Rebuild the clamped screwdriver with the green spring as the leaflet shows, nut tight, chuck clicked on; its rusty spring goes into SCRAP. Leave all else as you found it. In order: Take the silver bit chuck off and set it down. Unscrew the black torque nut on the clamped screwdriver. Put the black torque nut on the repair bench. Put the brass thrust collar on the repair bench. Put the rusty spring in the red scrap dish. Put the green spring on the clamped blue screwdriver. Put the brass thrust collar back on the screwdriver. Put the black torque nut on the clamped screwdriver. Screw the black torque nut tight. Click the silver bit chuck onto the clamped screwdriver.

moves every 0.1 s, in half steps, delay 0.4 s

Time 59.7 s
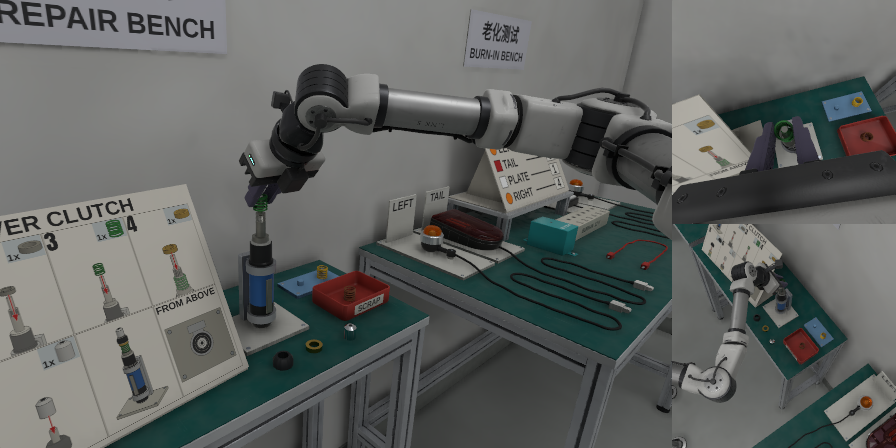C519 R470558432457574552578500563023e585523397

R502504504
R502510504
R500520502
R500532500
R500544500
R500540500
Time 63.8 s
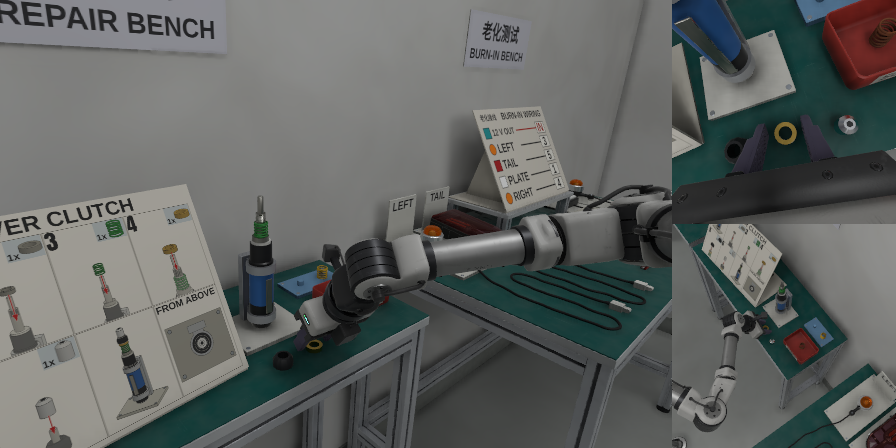C519 R493615419466580549582500557043e602550390

hold
R500500500500500500468
hold
hold
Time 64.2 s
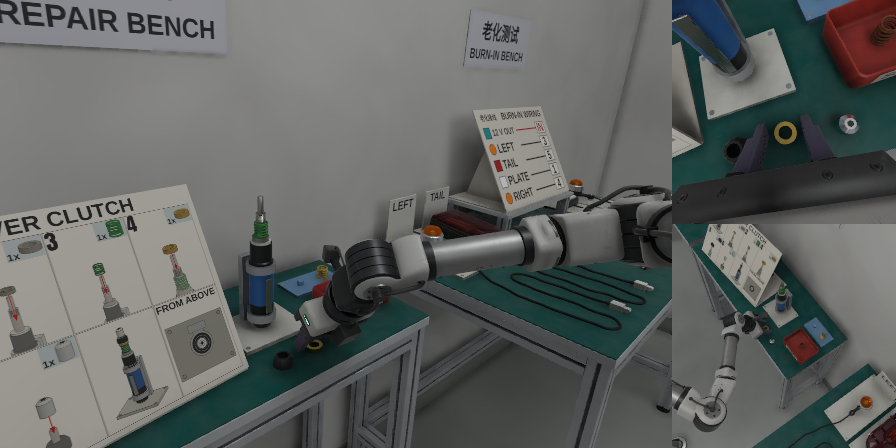C519 R493615419466580549582500557039e602550390

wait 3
R500470500
R500438502
R498414502
R496402502
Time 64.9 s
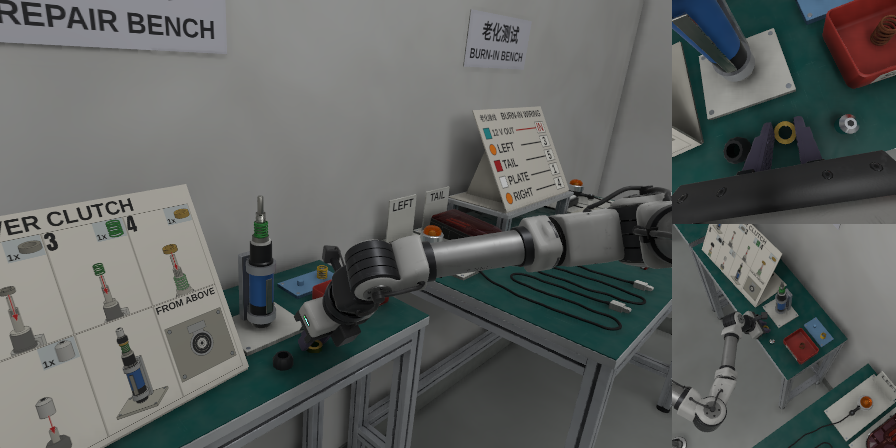C519 R493615419466580549582500557027e602550390

R492396505
R490394505500498498500e495432510
R490394505500496498500
R490394505500494500500
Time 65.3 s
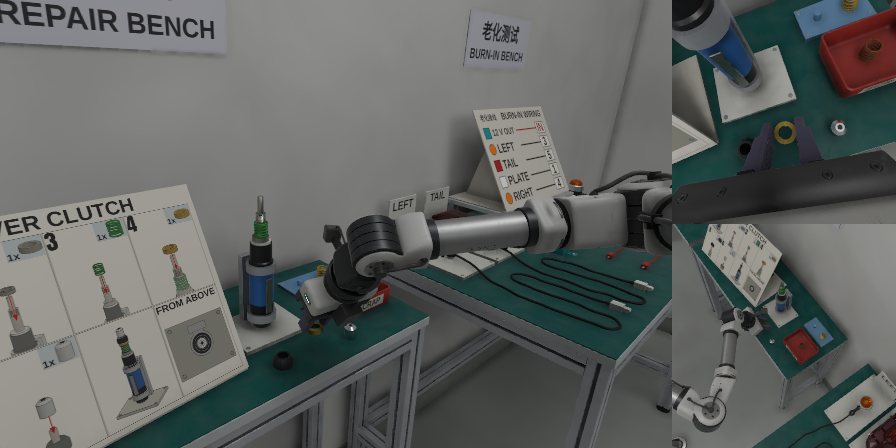C519 R493601420466580549582500557027e603541391

R490394507
R490396507500496500500
R484396507500496500500
R479398512500496500500
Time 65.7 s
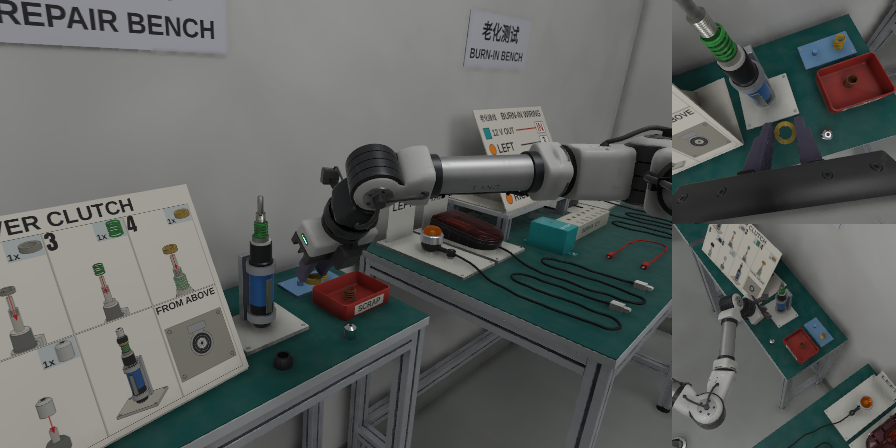C519 R492578420466581548581500559027e602528393

R463412521500496500500
R444430532
R427458544
R423488546502500502500
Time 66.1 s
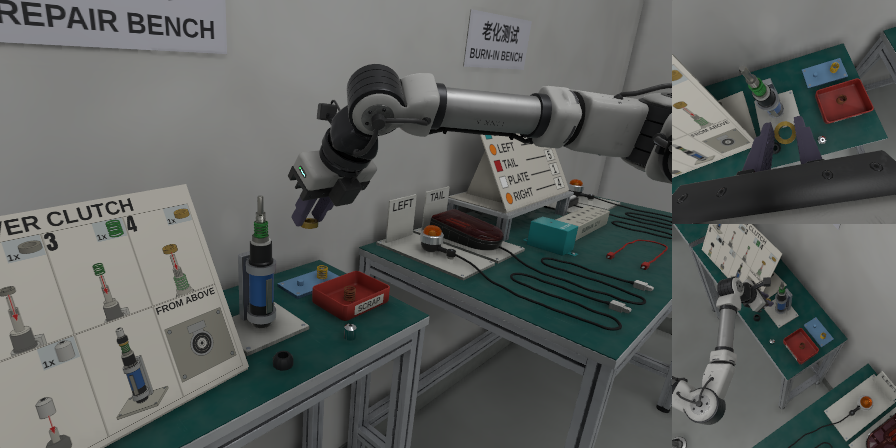C519 R489555422464581547579500561027e599516393

R442518534
R465540521
R485552511
R496556504
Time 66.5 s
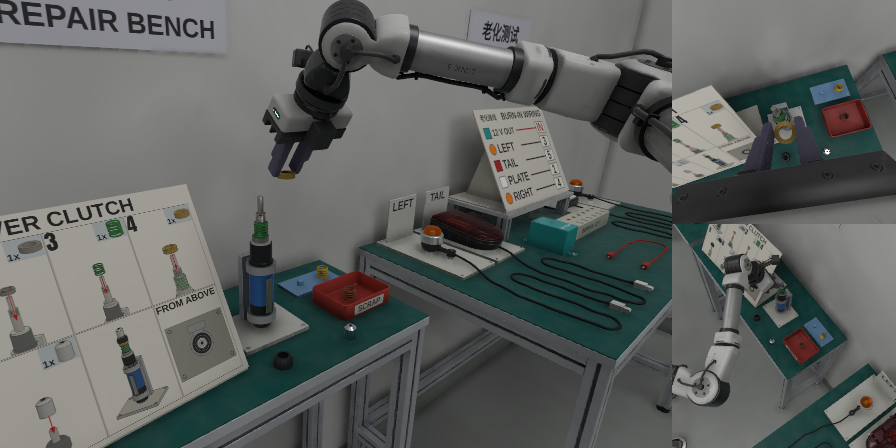C519 R476543429463581546578500563027e585511396

R500554500
R502546500
R502528500
R500510498
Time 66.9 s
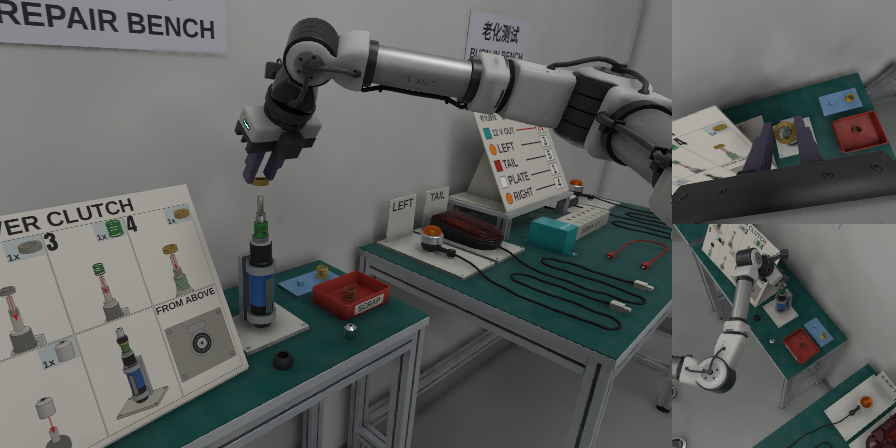C519 R470551433463581546578500563027e581516397

hold
hold
R502508500
R502518500
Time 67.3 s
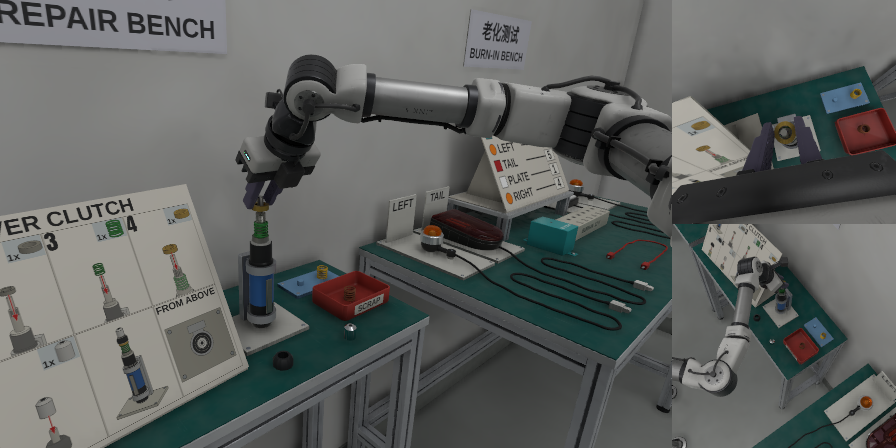C519 R470559433463580546578500562027e581520397

R502524500
R500526500500500500518
R500518500
hold
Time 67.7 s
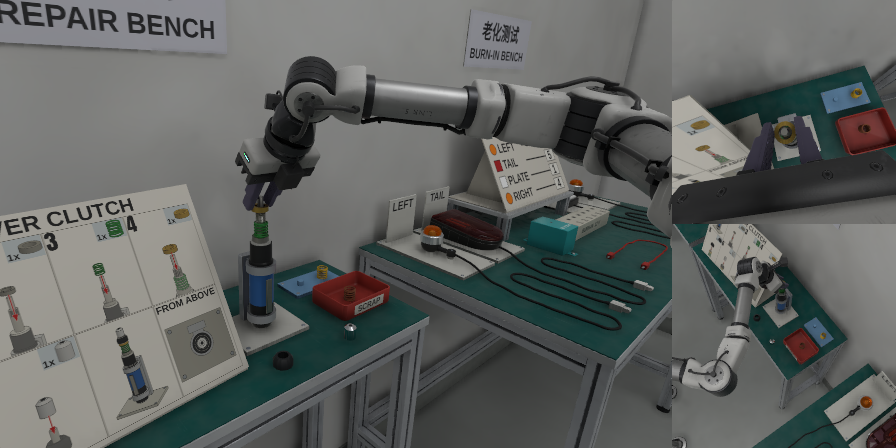C519 R470560433463580546578500562027e582520398

hold
hold
hold
hold
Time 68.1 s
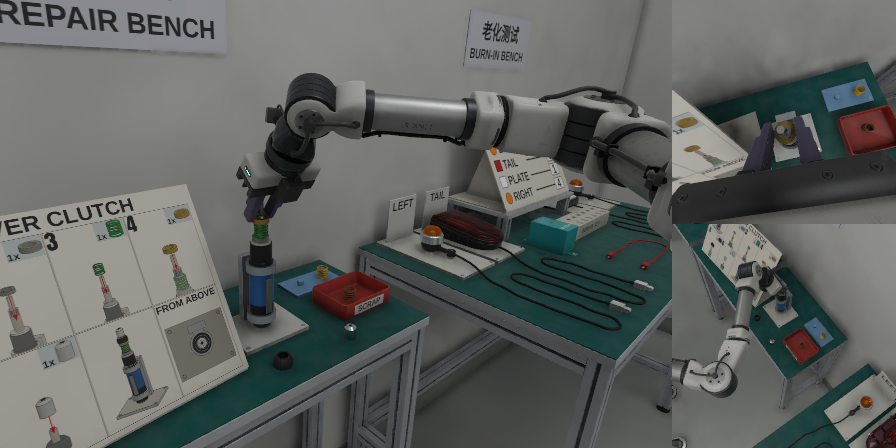C519 R470565433463580546578500562038e582522398

hold
R518496477
R538492451498496498500
R551492430494480494500
R552500424489460489500
R539520429484438479500
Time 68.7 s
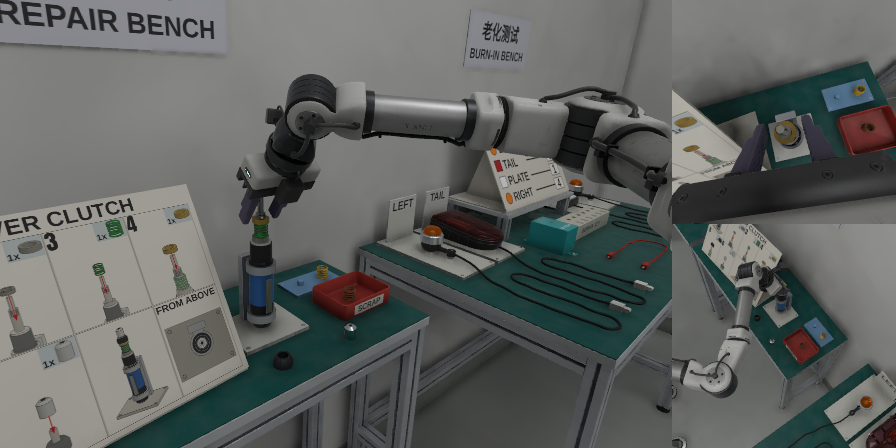C519 R471565431463580546578500562045e583522397

R524540440482422473500
R509554455484414469500
R502562468488412467500
R498566476493412466500
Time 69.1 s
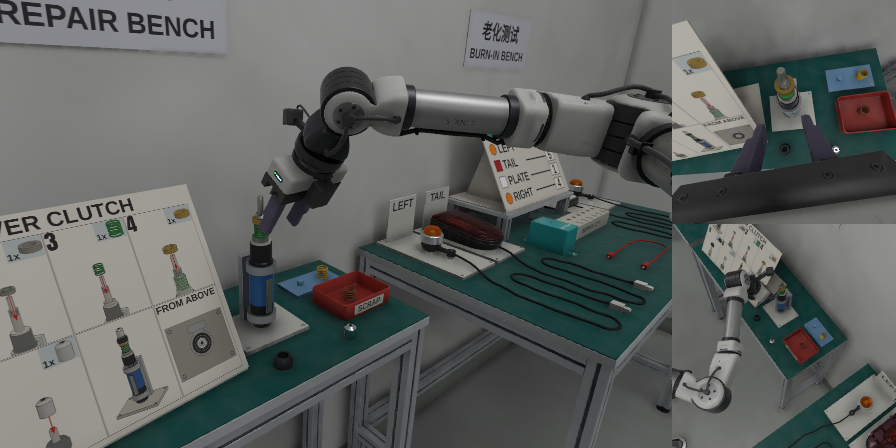C519 R481565416460586530558499581045e595522395

R501564482501414466500
R503564486508414467500
R503566492512416469500e432514509
R502578494512432475500e446522504
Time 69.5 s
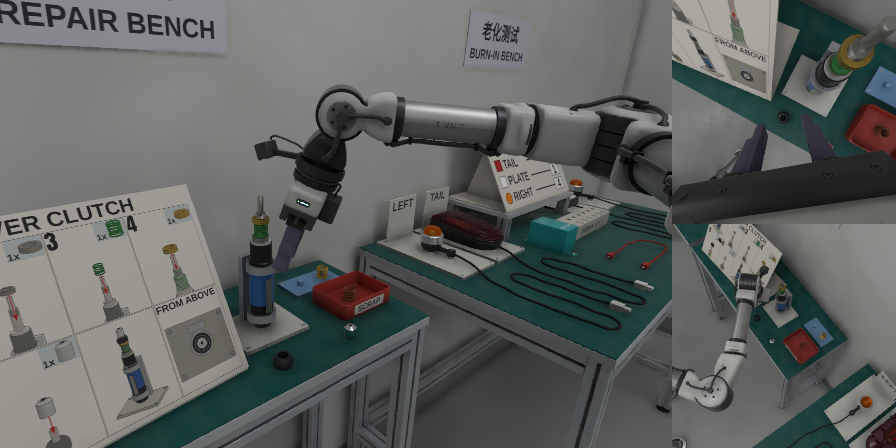C519 R482578409473596500497500600045e588525397

R500588496511452483500
R502582498505474492500
R500562500
R500536498
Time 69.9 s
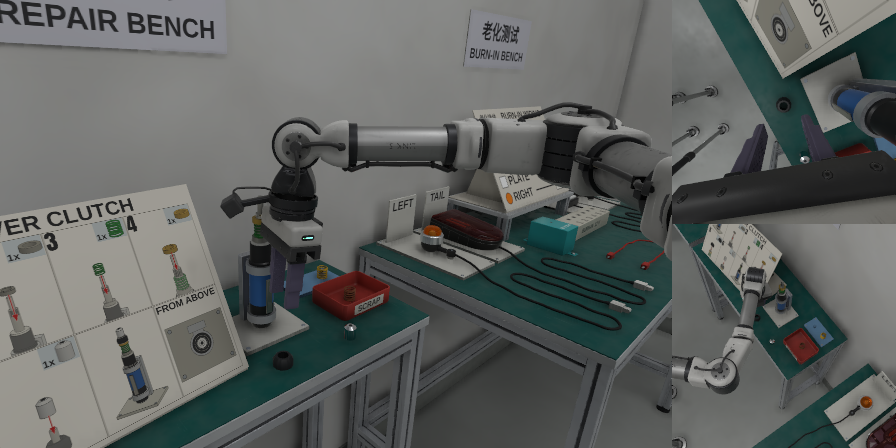C519 R483593406496600497442500582045e575528399

R500512498
hold
hold
R500520502
